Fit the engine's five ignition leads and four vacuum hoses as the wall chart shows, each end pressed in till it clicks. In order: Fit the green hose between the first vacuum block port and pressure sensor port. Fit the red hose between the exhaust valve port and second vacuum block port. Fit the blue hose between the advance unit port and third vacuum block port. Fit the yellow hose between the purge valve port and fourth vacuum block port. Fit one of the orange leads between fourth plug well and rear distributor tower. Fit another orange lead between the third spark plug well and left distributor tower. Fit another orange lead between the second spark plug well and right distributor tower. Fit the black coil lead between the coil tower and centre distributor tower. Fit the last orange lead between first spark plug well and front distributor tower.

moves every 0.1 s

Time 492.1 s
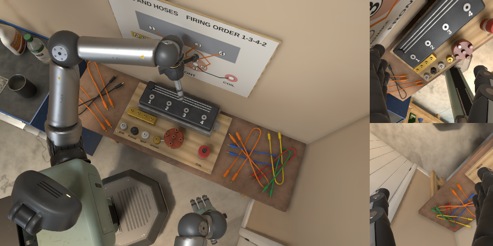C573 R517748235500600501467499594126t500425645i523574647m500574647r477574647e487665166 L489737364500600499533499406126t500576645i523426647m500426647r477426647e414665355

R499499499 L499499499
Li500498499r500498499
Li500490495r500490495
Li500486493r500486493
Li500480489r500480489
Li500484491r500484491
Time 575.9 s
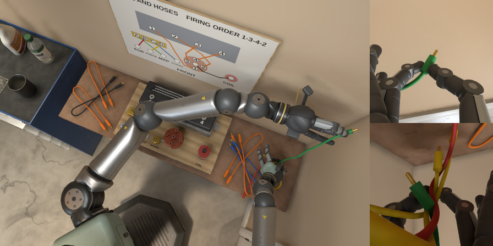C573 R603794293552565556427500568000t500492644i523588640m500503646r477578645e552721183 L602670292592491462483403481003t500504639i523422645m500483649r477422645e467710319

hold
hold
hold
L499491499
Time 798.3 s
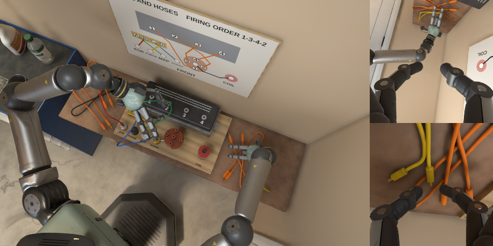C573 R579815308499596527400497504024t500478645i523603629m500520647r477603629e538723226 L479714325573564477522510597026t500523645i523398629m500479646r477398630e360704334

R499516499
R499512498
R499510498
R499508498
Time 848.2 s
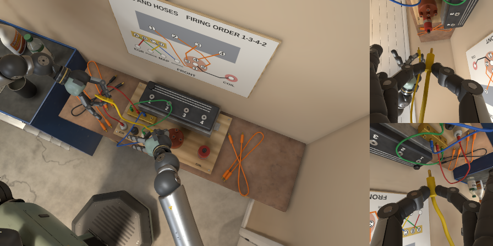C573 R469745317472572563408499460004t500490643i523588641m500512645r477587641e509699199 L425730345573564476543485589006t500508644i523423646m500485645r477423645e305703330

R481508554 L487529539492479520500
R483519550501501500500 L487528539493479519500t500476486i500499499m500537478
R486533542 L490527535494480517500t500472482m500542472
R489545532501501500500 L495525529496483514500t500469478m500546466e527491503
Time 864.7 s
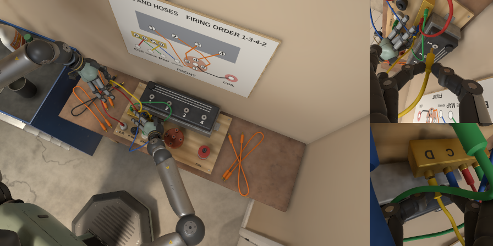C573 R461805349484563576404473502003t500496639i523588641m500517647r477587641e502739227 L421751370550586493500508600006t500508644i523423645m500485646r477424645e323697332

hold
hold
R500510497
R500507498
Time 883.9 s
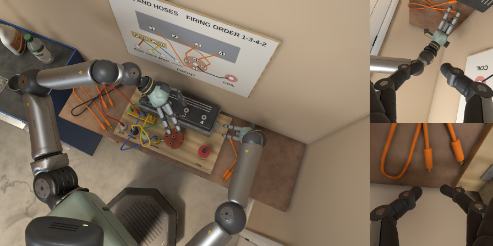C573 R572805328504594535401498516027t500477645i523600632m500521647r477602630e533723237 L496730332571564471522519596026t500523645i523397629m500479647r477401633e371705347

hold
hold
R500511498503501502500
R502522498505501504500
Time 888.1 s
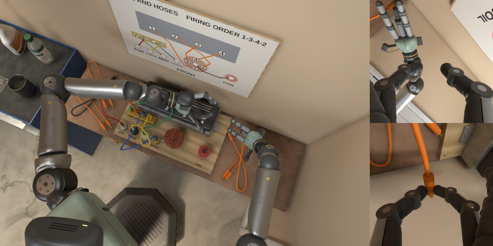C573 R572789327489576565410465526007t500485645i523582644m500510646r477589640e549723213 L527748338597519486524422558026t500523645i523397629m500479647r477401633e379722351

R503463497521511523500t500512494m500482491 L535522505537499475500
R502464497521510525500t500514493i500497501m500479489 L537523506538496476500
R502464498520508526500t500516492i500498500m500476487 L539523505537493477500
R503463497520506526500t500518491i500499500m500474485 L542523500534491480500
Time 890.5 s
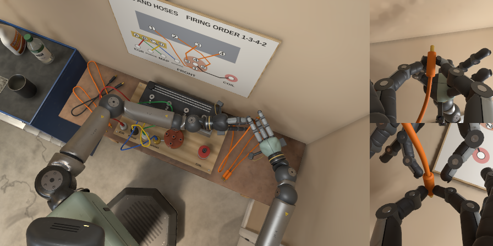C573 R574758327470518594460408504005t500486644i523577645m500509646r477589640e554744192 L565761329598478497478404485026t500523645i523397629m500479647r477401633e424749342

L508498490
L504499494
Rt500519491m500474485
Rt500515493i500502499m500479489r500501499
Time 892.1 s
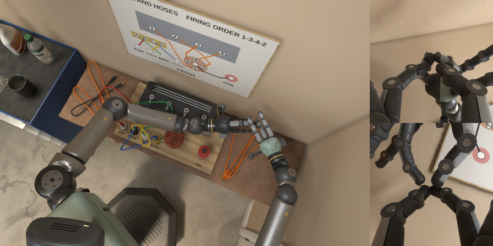C573 R574758327470518594460408504000t500490646i523598633m500504646r477596634e554744192 L567762327597476496476405482008t500515645i523397629m500490647r477401633e427750340

Ri500495504r500497502 Lt500494500m500505500
Rt500504498i500495504m500496498r500495503 Lt500494500m500505500
Rr500496503 Lt500494500
Ri500498501r500496503 Lt500495499m500501499
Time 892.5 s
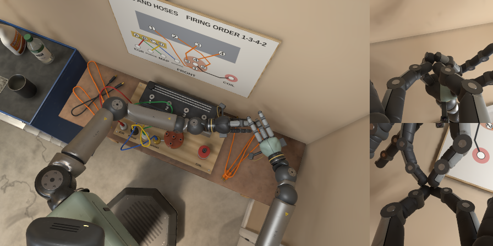C573 R574758327470517594460408504000t500490645i523593637m500504646r477592637e554744192 L567762327597476496476405482000t500510646i523397629m500494647r477401633e427751340

Rm500496498 Lt500487494i500502501m500519490r500498498
Rt500503498m500497498r500499501 Lt500482490i500502502m500527484
Rt500498499i500504497m500503500r500503498 Lt500490494i500501501m500516491
Rt500490499i500508494m500512500r500508494 Lt500504498i500499499m500497498
Rt500486500i500509493m500517501r500511491 Lt500512500i500499499m500486501r500495495
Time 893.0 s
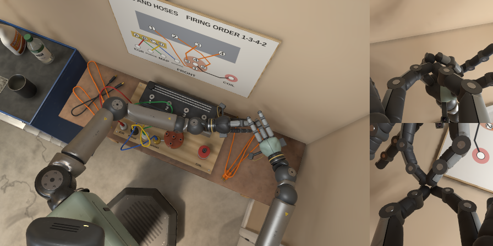C573 R574758327470518594460408504001t500488645i523595635m500507646r477594636e554744192 L567762327597476496476405482000t500509644i523398630m500496645r477403634e427750340

Ri500507494m500516500 L498499499t500512500m500485501
Rm500510500 Lt500510501i500497497
Rm500504500
Rt500499500
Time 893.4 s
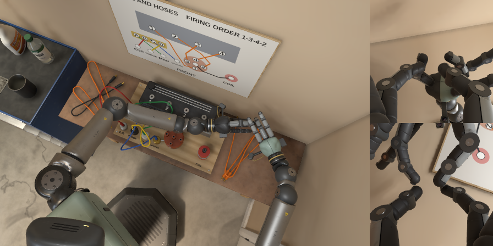C573 R574758327470518594460408504027t500477645i523602629m500522646r477602629e554744192 L567762327597476496476405482021t500520644i523400631m500482646r477402634e427750340

R500498497 L496499500t500501500
R504496485t500501500m500499500 L484499500t500499500m500501500
R507494472 L473495498496501502500
R509493460500500499500 L475477493484502509500
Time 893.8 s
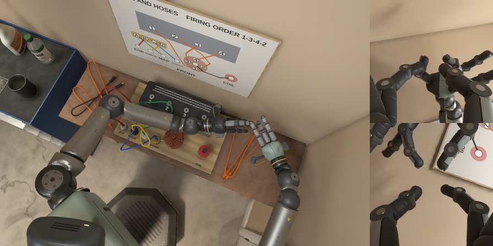C573 R577757321470518594460408504027t500477645i523602629m500522647r477602629e555744186 L561762327597477496477404484021t500520645i523400631m500481646r477402633e422749343

R509495454499499495500 L482461487474502515500
R508503449496498484500 L485461478468501518500e478461513
R504512448493496472500 L485471472465499519500e488466507
R500517451491493466500 L485483469464496519500e496472503
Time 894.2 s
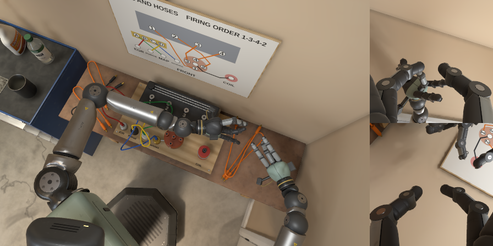C573 R580759300473529592440420508026t500477645i523602629m500521647r477602629e555738168 L554748318600501500501404528020t500519644i523400631m500482646r477402633e412735349

R498516454489491464500 L484494469464494519500
R498519457487489464500 L485509473465491519500
R499517459487487465500 L489515478465488519500
R498522457486484466500 L491524482465486519500
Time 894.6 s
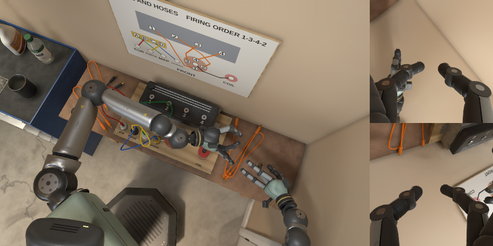C573 R580767280483556581407464505026t500477645i523602629m500521647r477602629e553729156 L549750306595530504517435574020t500519644i523400631m500482646r477402633e416728348

R498524457487483469500 L493528487467484518500e528495490
R497528463489486476500e495492486 L495530490468481518500e531494487
R497531472492490485500 L497530493469478518500
R498531485495495493500 L497532494470476517500
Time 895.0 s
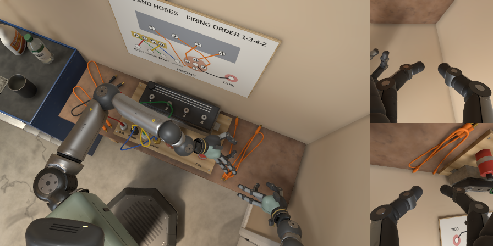C573 R580780264491573568401498488026t500477645i523602629m500521647r477602629e551725148 L547763302582556507505480598020t500519644i523400631m500482646r477402633e428727343

R499528495 L498534496472474517500
R498515501 L499534497474472517500
R498504501 L498536497476470516500e532495477
L498538496479469515500e530482476
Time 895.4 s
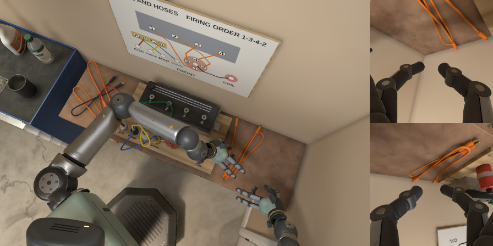C573 R580788263491574566401500487026t500477645i523602629m500521647r477602629e551728148 L546779300561578510465515592020t500519644i523400631m500482646r477402633e442728334

L499540496481468515500e531480472
L500542496485472512500e529491473
L501542496490479509500e523504477
L502536496495488505500
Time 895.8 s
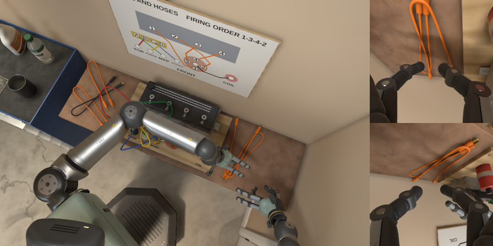C573 R580788263491574566401500487026t500477645i523602629m500521647r477602629e551728148 L547798298541591512428523566020t500519644i523400631m500482646r477402633e453724324

L502530497
L501516498
hold
hold
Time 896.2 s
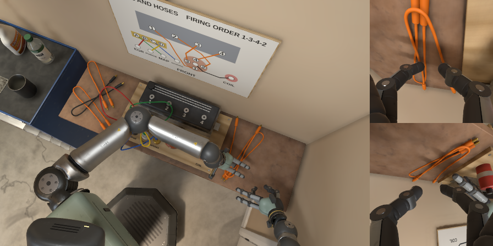C573 R580788263491574566401500487026t500477645i523602629m500521647r477602629e551728148 L548806297538591512426523563020t500519644i523400631m500482646r477402633e455728322

hold
hold
hold
R498499501 L498499501
L498498501
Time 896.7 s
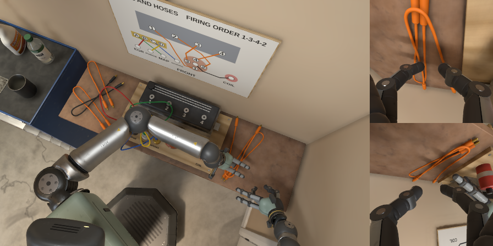C573 R580788263491574566401500487026t500477645i523602629m500521647r477602629e551728148 L547806297539591512426523563020t500519644i523400631m500482646r477402633e455728322

hold
hold
L498501500t500501500i500498498
L499509496501498502500t500500501
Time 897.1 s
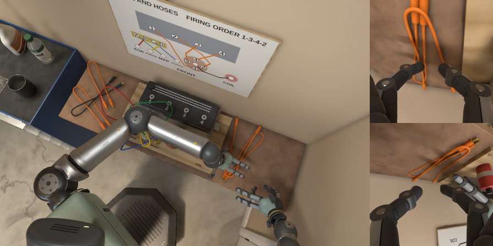C573 R579788263491574566401500487026t500477645i523602629m500521647r477602629e551728149 L547807297538592513425523563020t500520644i523400632m500482646r477402633e455728322

L499518492503496503500t500492498i500499499m500513496r500496497
L499522489503495503500t500499500i500497497m500501500r500495496
L499520491503496503500t500497499i500497497m500505499
L499517494t500501501i500496496m500496502
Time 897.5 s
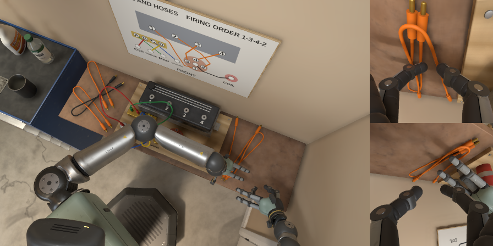C573 R580788263491574566401500488026t500477645i523602629m500521647r477602629e551728148 L548816293533593519421516559012t500517644i523401632m500487645r477399630e460732315

L499514497i500497498
L499511498
L499508499i500496496
L499507499i500498498
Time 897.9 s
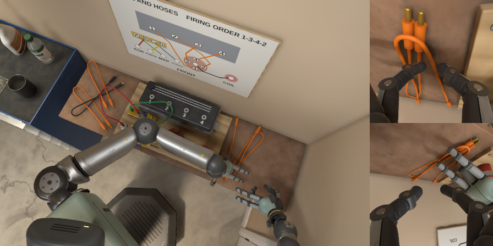C573 R579788263491574566401500487026t500477645i523602629m500521647r477602629e551728149 L548821293533593519421516559015t500517645i523398630m500485647r477399630e461735313

L499507499
L499504500
hold
hold
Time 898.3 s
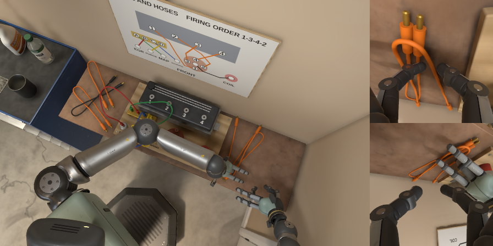C573 R580788263491574566401500487026t500477645i523602629m500521647r477602629e551728149 L548823293533593519421516559015t500517645i523397629m500485647r477399630e462737313

hold
L499500500t500499500m500501500
L499501500t500495500m500504500
Lm500505500
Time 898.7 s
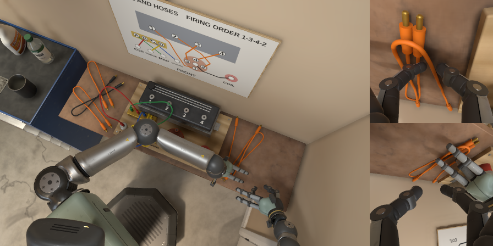C573 R580788263491574566401500487026t500477645i523602629m500521647r477602629e551728149 L548823293533593519421516559011t500515645i523397629m500486647r477399630e462737313

Lt500495500m500505500
Lt500495500m500505500
Lt500495500m500505500
Lt500495500m500506500
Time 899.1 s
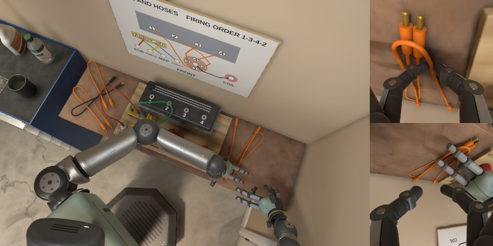C573 R579788263491574566401500487026t500477645i523602629m500521647r477602629e551728149 L548823293533593519421516559005t500512646i523397629m500490647r477399630e462737313

Lt500494499m500507499
Lt500493499m500508499
Lt500492497i500501501m500510496
Lt500484493i500505504m500522489r500502501
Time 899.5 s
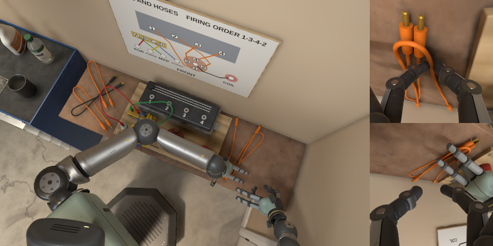C573 R580788263491574566401500487026t500477645i523602629m500521647r477602629e551728149 L548823293533593519421516559003t500512647i523398629m500491648r477399630e462737313

L498498500t500476487i500506505m500533480r500505504
L498496500t500475486i500506505m500535478r500508506
L499494499i500506505r500506505
L499492499i500506505r500504503
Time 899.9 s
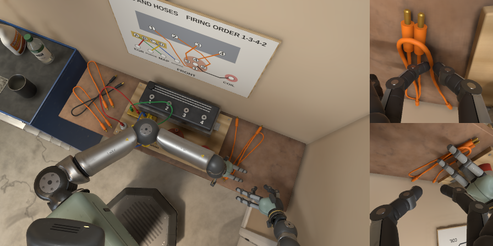C573 R579788263491574566401500487026t500477645i523602629m500521647r477602629e551728149 L548821292533593519421516559002t500511646i523405635m500491648r477410639e462736313

L498489501i500507505
L499484505501504500500i500507504r500501500e499487503
L501480508502508500500i500506504
L503475510502511499500i500506504
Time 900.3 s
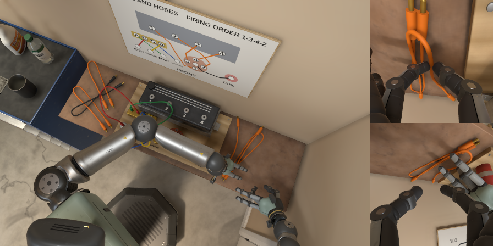C573 R580788263491574566401500487026t500477645i523602629m500521647r477602629e551728149 L549815295534592518426515565002t500511646i523412640m500491648r477414642e461731314

L503472511503513499500i500507504r500498499
L503469513503515499500i500504502
L503466512503516499500
L503465513504516499500i500502500
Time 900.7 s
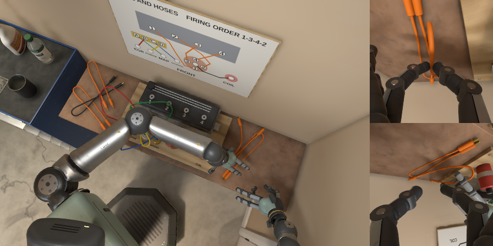C573 R579788263491574566401500487026t500477645i523602629m500521647r477602629e551728149 L551801300539591514442513581002t500511646i523417643m500491648r477412641e457724320

L503465511504516499500i500503501
L503464510503516499500i500503501
L503463510503516499500i500503501
L504464509504515499500
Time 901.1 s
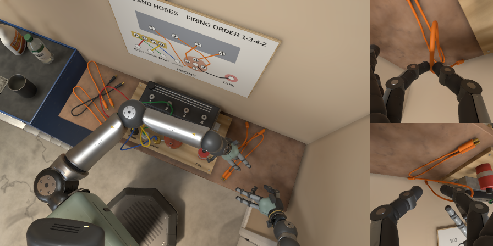C573 R579788263491574566401500487026t500477645i523602629m500521647r477602629e551728148 L553786304543590509464509593003t500511646i523421644m500491648r477411640e453715323

L505464507504516499500i500502501
L506465504504516499500e499479495
L507465501503515499500e501479492
L508465497503515499500
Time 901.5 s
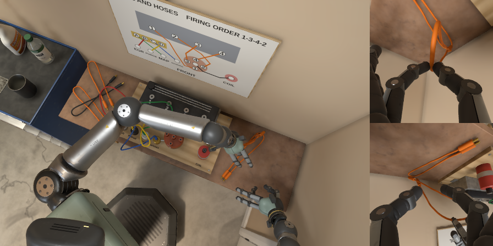C573 R579788263491574566401500487026t500477645i523602629m500521647r477602629e551728148 L557771306546589503486504599003t500511646i523422645m500491648r477411640e451706322

L508465496504515499500
L507471495503513499500
L505478495502510499500
L502488497
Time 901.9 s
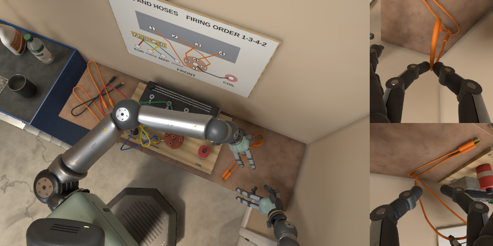C573 R580788263491574566401500487026t500477645i523602629m500521647r477602629e551728148 L560760304547588498504500600003t500511646i523422645m500491648r477411640e452700317

hold
hold
hold
hold
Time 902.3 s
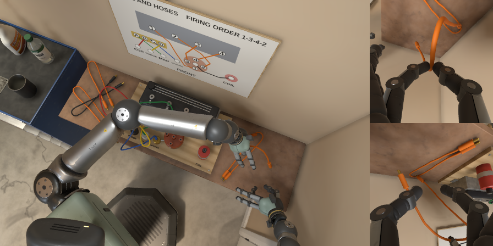C573 R579788263491574566401500487026t500477645i523602629m500521647r477602629e551728149 L560760303547588498504500600003t500511646i523422645m500491648r477411640e452699317

L498499500500501500500
hold
hold
hold
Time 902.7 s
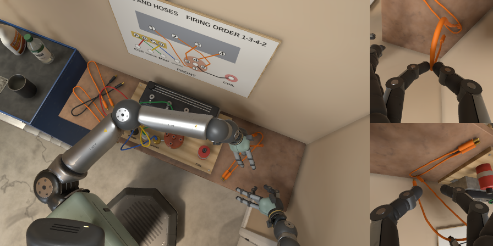C573 R580788263491574566401500487026t500477645i523602629m500521647r477602629e551728148 L560760303547588498505500600003t500511646i523422645m500491648r477411640e453699317

hold
hold
hold
hold
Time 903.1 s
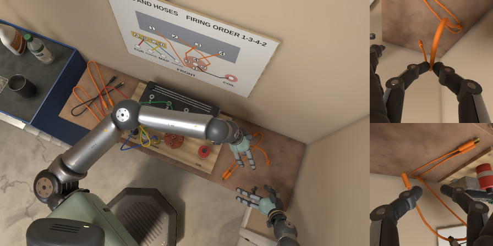C573 R580788263491574566401500487026t500477645i523602629m500521647r477602629e551728148 L560760303547588498505500600003t500511646i523422645m500491648r477411640e453699317

hold
hold
hold
hold
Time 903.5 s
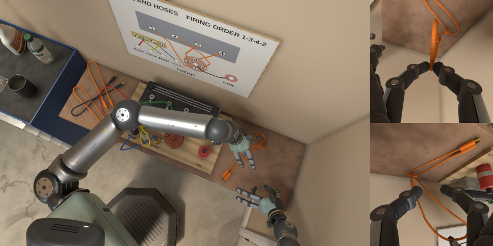C573 R580788263491574566401500487026t500477645i523602629m500521647r477602629e551728148 L560760303547588498505500600003t500511646i523422645m500491648r477411640e453699317

hold
hold
hold
hold
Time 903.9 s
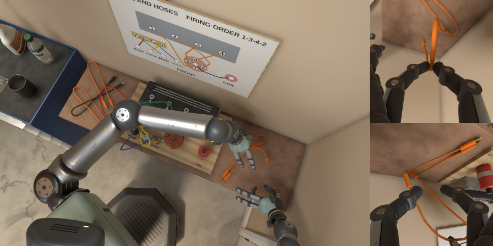C573 R580788263491574566401500487026t500477645i523602629m500521647r477602629e551728148 L560760303547588498505500600003t500511646i523422645m500491648r477411640e453699317

hold
hold
hold
L498499499
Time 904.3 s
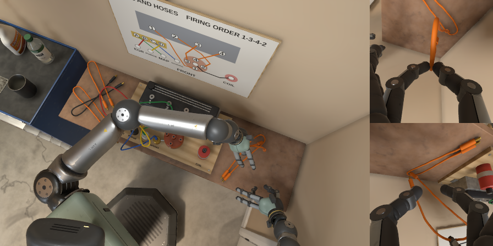C573 R580788263491574566401500487026t500477645i523602629m500521647r477602629e551728148 L560760303547588498505500600003t500511646i523422645m500491648r477411640e453699317

hold
hold
hold
hold
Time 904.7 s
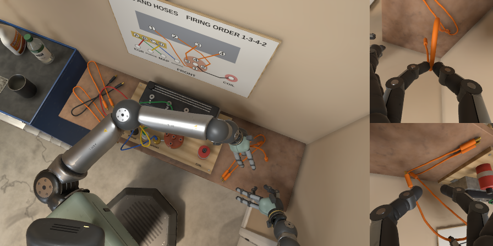C573 R580788263491574566401500487026t500477645i523602629m500521647r477602629e551728148 L560760303547588498505500600003t500511646i523422645m500491648r477411640e453699317

hold
hold
hold
hold
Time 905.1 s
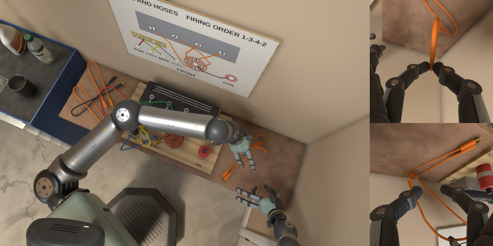C573 R580788263491574566401500487026t500477645i523602629m500521647r477602629e551728148 L560760303547588498505500600003t500511646i523422645m500491648r477411640e453699317

hold
hold
hold
hold
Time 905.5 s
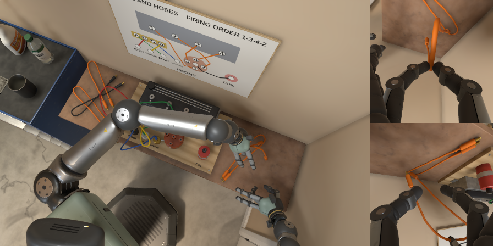C573 R580788263491574566401500487026t500477645i523602629m500521647r477602629e551728148 L560760303547588498505500600003t500511646i523422645m500491648r477411640e453699317

hold
hold
hold
hold
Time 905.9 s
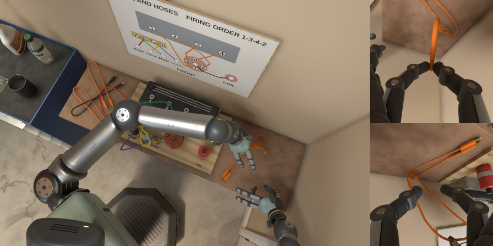C573 R580788263491574566401500487026t500477645i523602629m500521647r477602629e551728148 L560760303547588498505500600003t500511646i523422645m500491648r477411640e453699317

hold
hold
hold
hold
